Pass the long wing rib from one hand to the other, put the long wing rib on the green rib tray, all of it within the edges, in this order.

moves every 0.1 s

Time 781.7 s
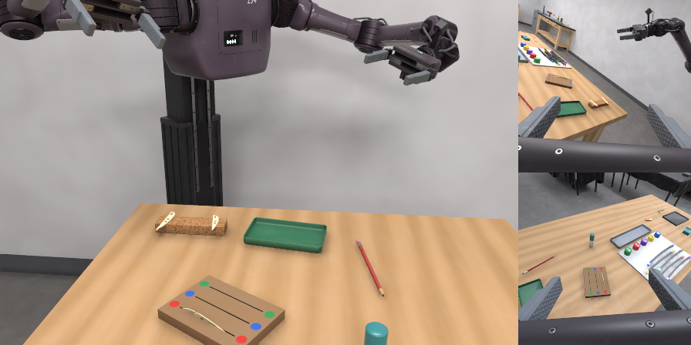C521 R448513437554550432432478430110e362508532 L570537521420507440441471575110e586528633

R500499502500500500460 L500499502
R502503497501500500460
R505510491503499501460
R510518482505499503500
R514525474507499503460 L499500500
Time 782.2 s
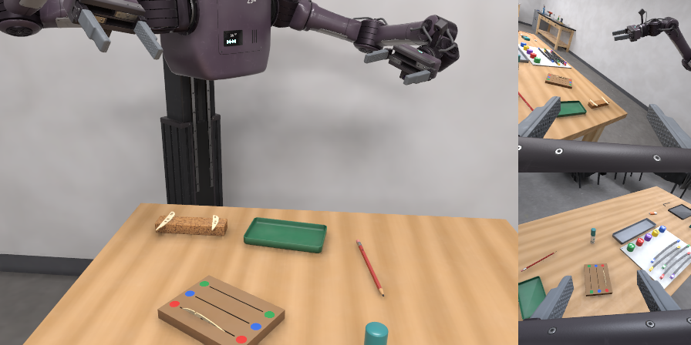C521 R451519431553555436434480428073e364506526 L570537521420507440441471575110e586528633

R516531469509499503464
R517533467510499504500
R517534467510498505500
R517534468510498504500
R518533468510499504500
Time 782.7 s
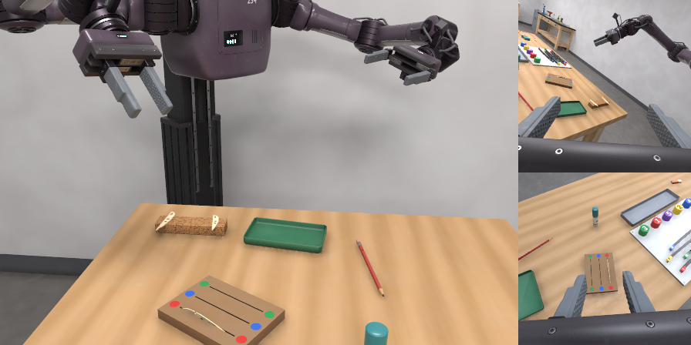C521 R460536413551569449437490423045e375503503 L570537521420507440441471575110e586528633

R518532467510499505500
R517531468509499504500
R515529472508499504500
R512522478507499503500
R509514485505499502500
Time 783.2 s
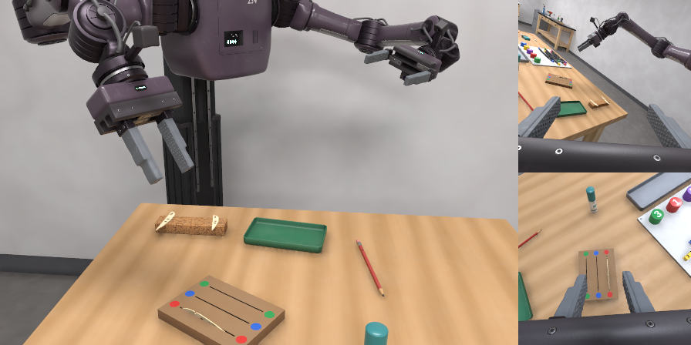C521 R470554395547581464440500420044e397507484 L570538521420507440441471575110e586528633

R504507493
R501501499
R499499501500501501500
hold
R500499502500500500500
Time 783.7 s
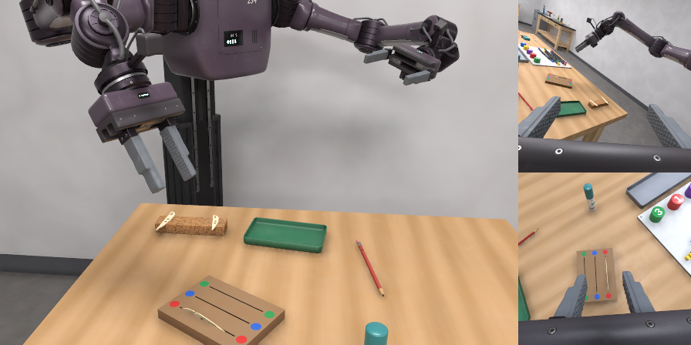C521 R470556394546582465440500420044e401507482 L569537521420507440441471575110e586528634

hold
hold
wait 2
R500497503
hold
hold
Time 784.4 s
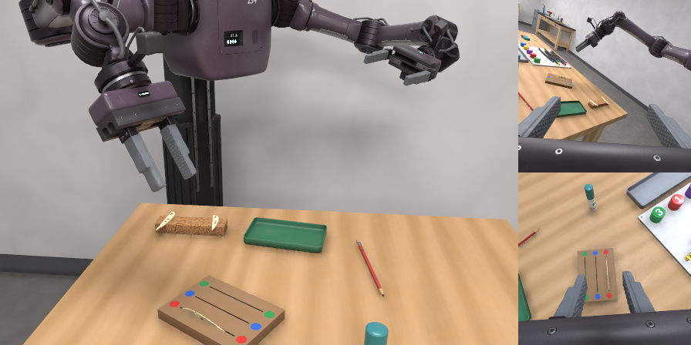C521 R470555394546582465440500420044e401507482 L570537521420507440441471575110e586528634

hold
R499500502 L500501502
R499505502e502503499 L500506502e500506497
R500513502e503512498 L499513502e500514497
R501518501e503519498 L499519502e500519497
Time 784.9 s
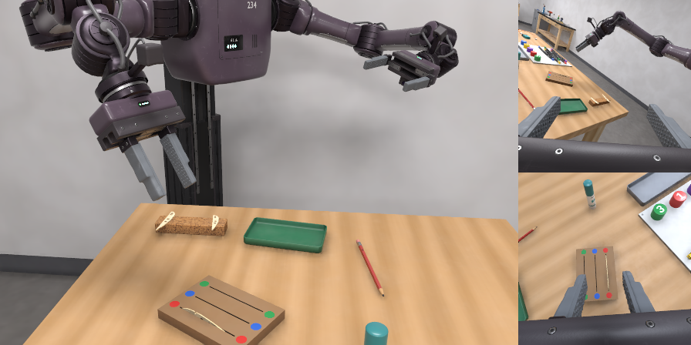C521 R470558394546582465440500420044e400509482 L569541521420507440441471575110e586531634

R501524501e503521499 L500524501e500520497
R500523501e503522499 L500524501e500521497
R499521502e503523499 L500521502e500521497
R499520502e503522499 L499520502e500520497
R500519502e503521498 L499520502e500520497
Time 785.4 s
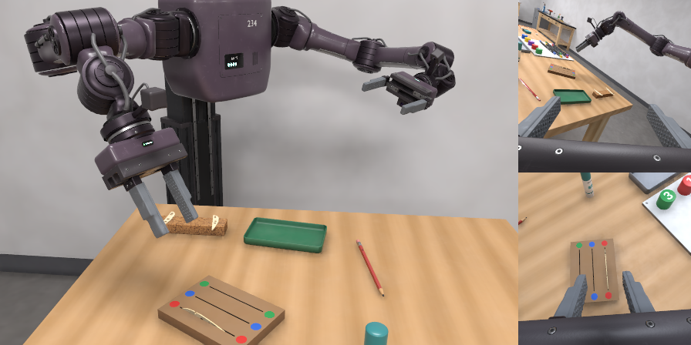C521 R470573394546582465440500420044e400521482 L569555521420507440441471575110e586543633

R500518502e503520498 L499519502e500520497
R500518502e503520498 L500518502e500519497
R500518502e503520498 L500518501e501518497
R500515502e504520498 L500515501e501519497
R500507501e504515498 L499508502e501514497
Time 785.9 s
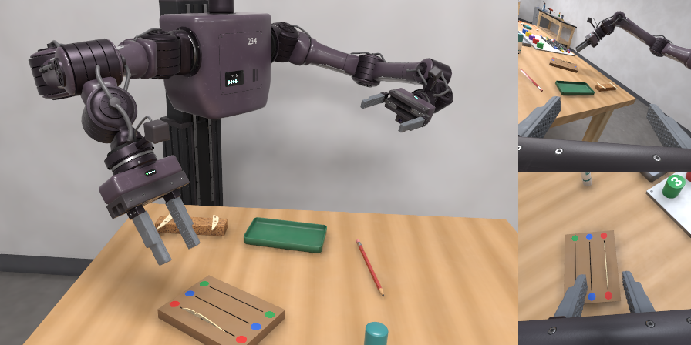C521 R470583394546582465440500420044e400532482 L570565521420507440441471575110e586554633

hold
hold
hold
hold
hold
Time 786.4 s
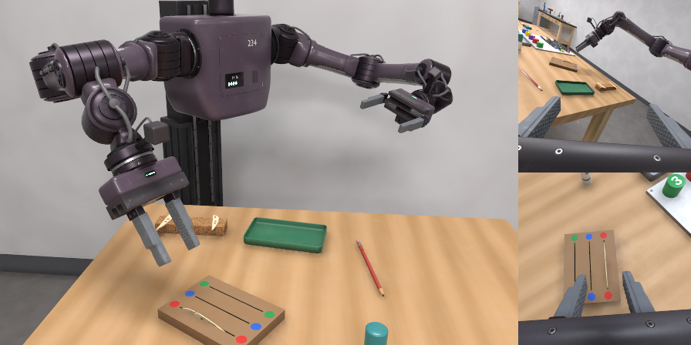C521 R470583394546582465440500420044e401534482 L569565521420507440441471575110e586556634

R503507499500500500471
R507516497
R510525494
R511530492
R509530494
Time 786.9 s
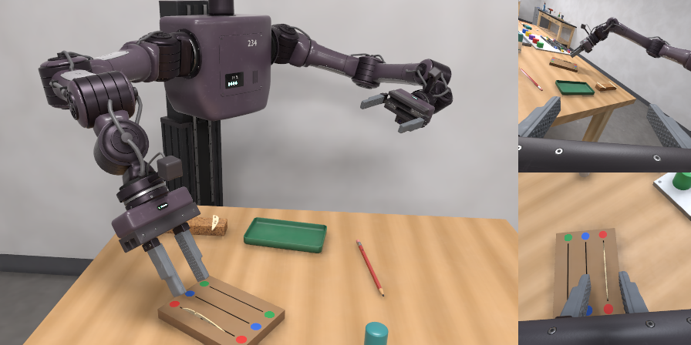C521 R475595390546582466440500420028e405536480 L569565521420507440441471575110e586556633

R506526497
R502519500
R500513501 L500499502
R500507502
hold
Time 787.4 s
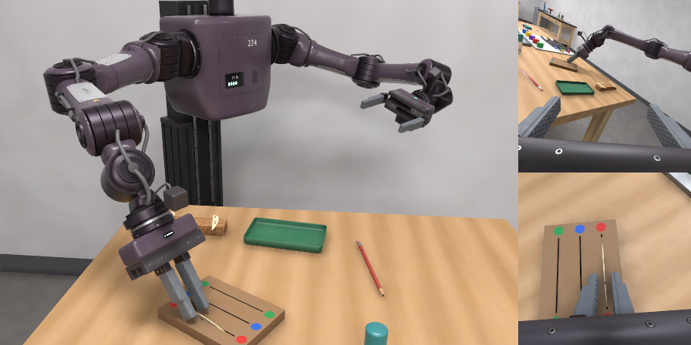C521 R475603390546582465440500420015e407539479 L570565521420507440441471575110e586556633

hold
R500500502500500500495
hold
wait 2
R500500501500500500497
hold
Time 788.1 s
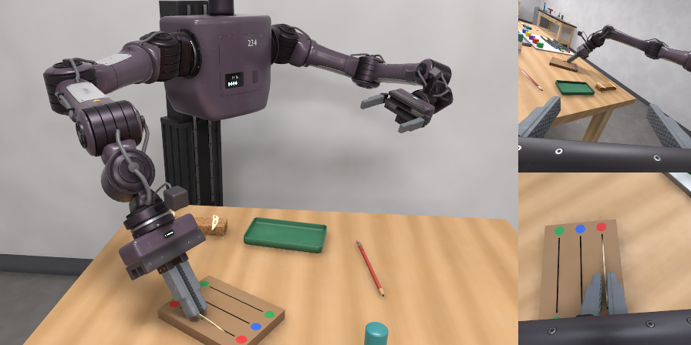C521 R476603390546582465440500420005e407539479 L570565521420507440441471575110e586556633

R500500501500500500497
hold
hold
hold
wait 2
R500490502 L496500498500500498460
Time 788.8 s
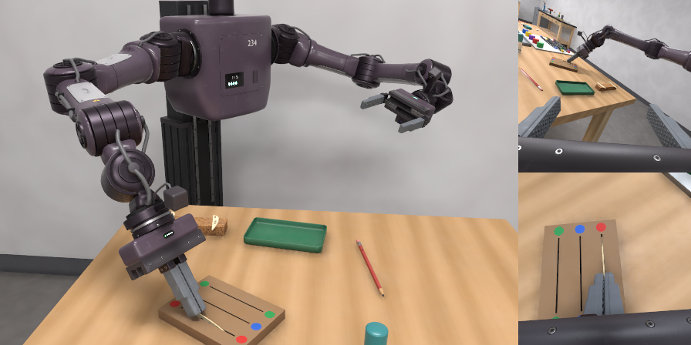C521 R476603390546582465440500420001e407539479 L570565521420507440441471575110e586556633

R500479503 L492500495500501495460
R502469506500498500500 L489500492501502492460
R505467512499496501500 L487500489501502490500
R512471523498492501500 L484501486501503487460
R518477535498488500500 L482501485502503486460
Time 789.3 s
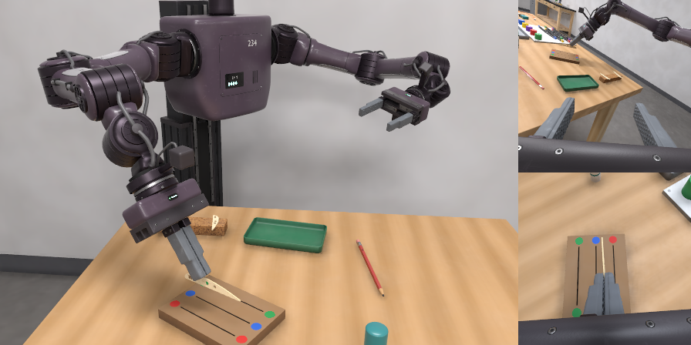C521 R479589395548582467445498416001e404536480 L563566515420521444440480577067e587551627

R523483543498485500500 L481501484502503486460
R526488548498483500500 L481501483502503486471
R527491550498482501500 L482501483502503485500
R526492549497482501500 L483501484502503485500
R526491549497482500500 L483501484501503486500
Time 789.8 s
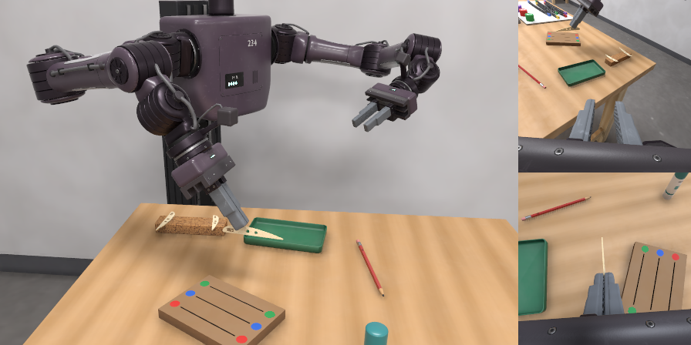C521 R492583420555581480474493404001e398535483 L553567505426545450441493580024e588543615

R525491550498482500500 L482501483501503486500
R526491550498482500500 L482501483502503485500
R526492550497482501500e507497495 L483501484502503485500
R525491550497482501500 L483500484502503486500
R526490550497482500500 L483500483501503486500
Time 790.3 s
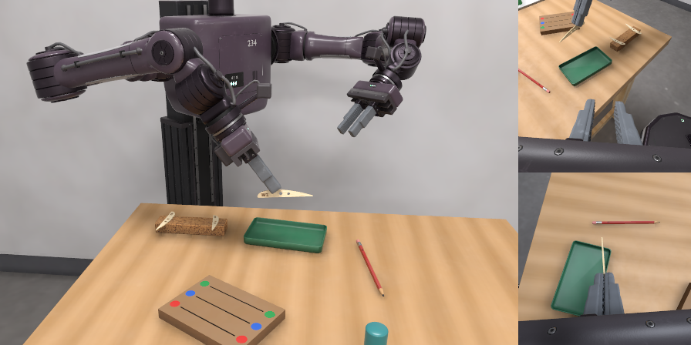C521 R505579444558581493505488401001e400534482 L544567496437563455446505584024e584533601

R525491550498482500500 L484500484501503486500
R524492548498482501500 L484500485501502487500
R523492545498483501500 L486500486501502488500
R520493540498486500500 L489500489501502490500
R515494531498490500500 L492499492501501492500
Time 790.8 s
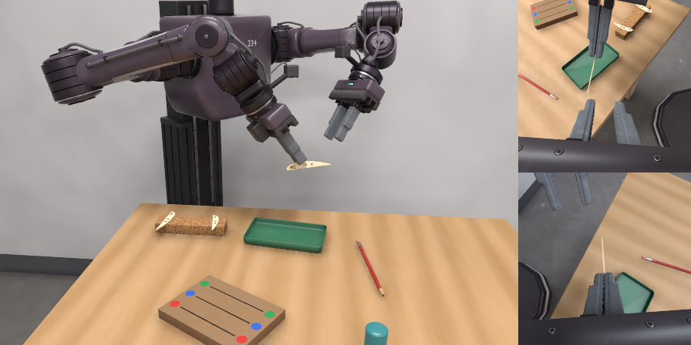C521 R520575471557581510539484409001e409534478 L536568486453579460453516587024e577523587

R510496522499492500500 L494499496501501495500
R505497512 L496499499500501497500
R501498504500499500500
R500499501 L500499501
hold
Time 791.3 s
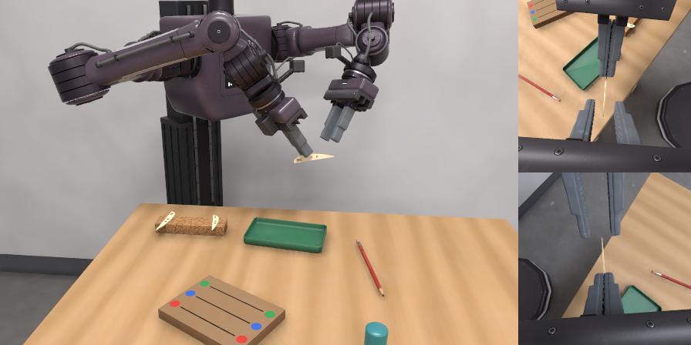C521 R522574477556582513545483413001e412534477 L534568484457582461455518588024e574521585

hold
hold
L500499503
R500500501 L500499504
hold
L499499502
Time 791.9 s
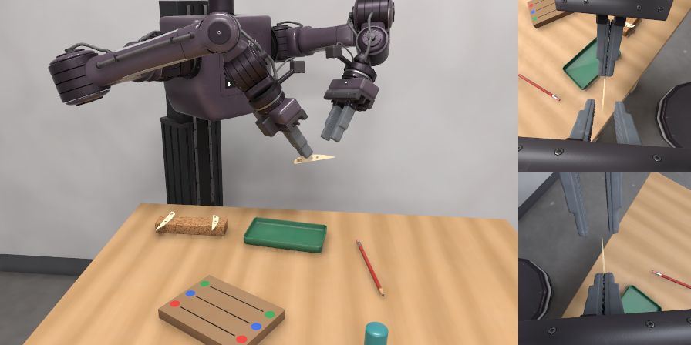C521 R522574477556582513545483412001e412534477 L534568485457582461455518587024e575521585

R500499502
hold
L498501500
L495506497
L492511495
L490513493
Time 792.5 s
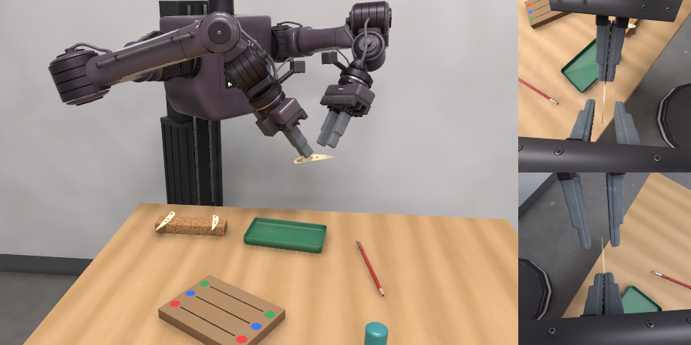C521 R522574477556582513545483412001e412534477 L531571482457582462455518588024e574522583

L490512494
L492510495
L495506497
hold
hold
L500499502
